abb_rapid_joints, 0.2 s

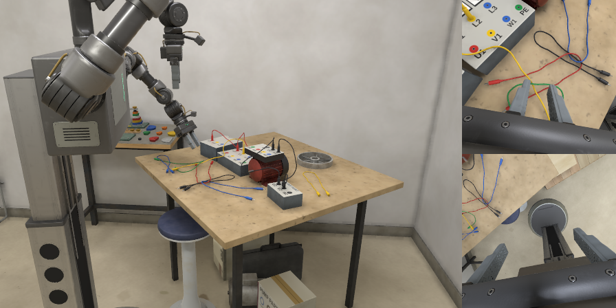R joints 139 -4 -87 109 -69 45 -147, 312 55 524, 0 0 -100, 0 -100 0, 110. L joints 44 95 -92 102 -11 13 -123, 367 565 136, 49 -34 -81, -62 -78 -5, 29. Torso joints 847. Base. Camera 367 -1183 709, 10 94 -34, 99 -10 0
T_ROB_R: MoveAbsJ [138.6,-4.3,-86.7,108.6,-68.9,44.7,-146.9], vmax, fine, tool0;
T_ROB_R: g_MoveTo 110.0;
T_ROB_L: MoveAbsJ [44.5,94.9,-92.2,101.7,-10.9,13.0,-122.8], vmax, fine, tool0;
T_ROB_L: g_MoveTo 29.2;
Set_torso [847.1];
Set_base [0.0,0.0,0.0];

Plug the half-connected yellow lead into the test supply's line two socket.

T_ROB_L: MoveAbsJ [40.7,96.0,-94.4,104.3,-11.0,14.3,-130.3], vmax, fine, tool0;
Set_base [-0.1,0.0,0.0];
